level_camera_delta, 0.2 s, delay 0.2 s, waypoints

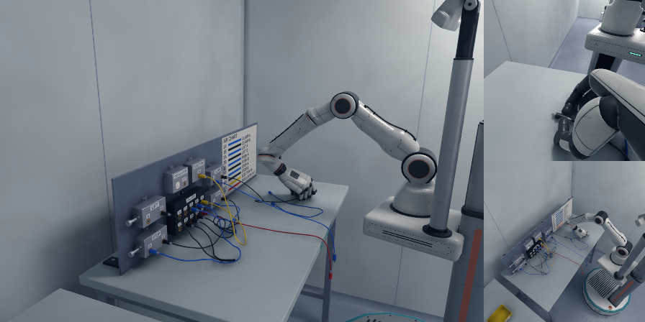R 300 622 1670, 24 87 44, 88 0 -48, 0, tips 25 52 154, 26 78 156, 9 64 89, -14 60 80, -31 59 72. Base. Camera 1471, 0 26 97, 100 -1 0

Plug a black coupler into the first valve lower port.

R500456491500500500500t501507497i501492497m500500500r500501500l501500500 B500500500
